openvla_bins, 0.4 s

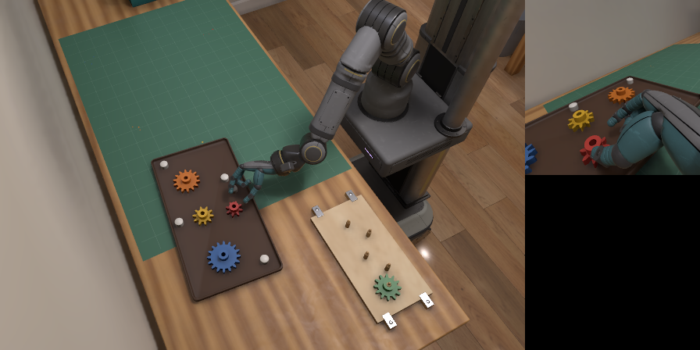R -58 48 1128, -47 87 12, -81 -48 33, 21, tips 13 16 105, 13 62 106, 5 37 62. Base. Camera 1010, -1 -56 -83

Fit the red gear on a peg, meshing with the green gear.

121 143 129 128 128 128 66 128 128 128 128 128 128 128 128 128 128 128 128
